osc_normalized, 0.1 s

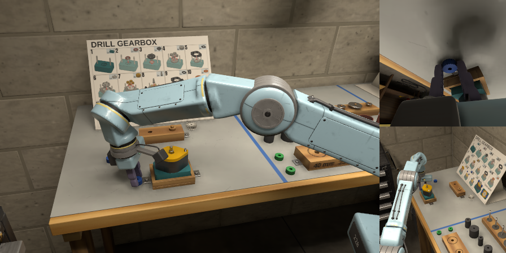R 736 -49 18, -15 0 -99, 5 -100 0, 23. Base. Camera 505 486 506, 15 -85 -50, -98 -18 1

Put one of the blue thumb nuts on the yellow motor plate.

[0.001, -0.001, 0.038, 0.000, 0.000, 0.000, 1.00, 0.000, 0.000, 0.000]
